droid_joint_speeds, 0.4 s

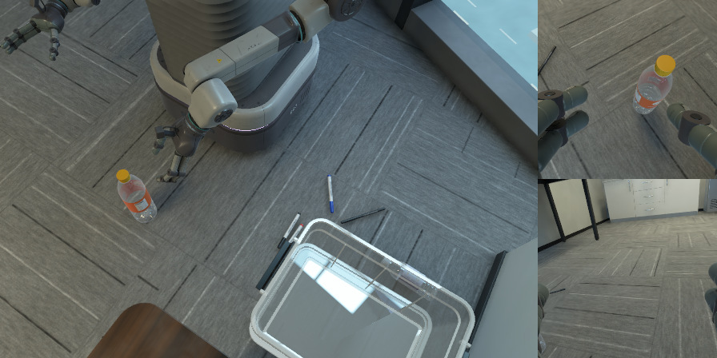R joints -8 40 -26 80 33 53 90, 442 -401 369, 95 29 -7, 29 -95 -8, 126, tips 0 -75 146, 12 74 147, -12 74 147. L joints 1 13 -21 112 14 -44 73, 525 142 381, 53 -39 -75, -59 -81 0, 65, tips 0 42 146, 12 -40 147, -12 -40 147. Torso joints 40. Camera 812 601 1278, -40 -21 -89, -54 84 4

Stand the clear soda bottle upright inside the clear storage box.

[0.00, 0.00, 0.00, 0.00, 0.00, 0.00, 0.00, 0.00, 0.000, 0.000, 0.000, 0.000, 0.000, 0.000, 0.000, 0.000, 0.000, 0.55, -0.34, -0.32, -0.51, -0.31, -0.62, 0.16, 0.48, 0.000, 0.000, 0.000, 0.000, 0.000, 0.000, 0.000, 0.000, 0.000, 0.000]
